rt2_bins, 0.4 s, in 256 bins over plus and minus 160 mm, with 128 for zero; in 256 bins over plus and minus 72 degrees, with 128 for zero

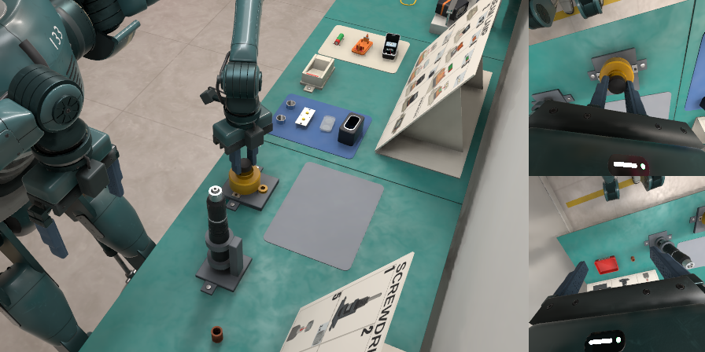R 323 -142 1088, 0 0 -100, 0 100 0, 110. L 358 230 875, 0 0 -100, 40 92 0, 29. Base. Camera 758 -466 1692, -31 61 -73, 89 46 1

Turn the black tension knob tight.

0 128 128 128 128 128 128 0 128 128 128 128 128 85 165 128 128 128
